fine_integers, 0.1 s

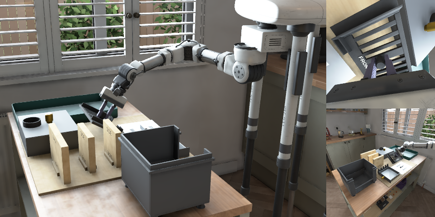R 848 -151 84, 54 9 -84, 84 -1 54, 24. Base. Camera 981 1533 711, -22 -92 -33, -97 23 1
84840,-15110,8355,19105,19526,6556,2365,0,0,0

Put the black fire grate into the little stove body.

84653,-15097,9040,19043,19463,6661,0,-15,-4,0
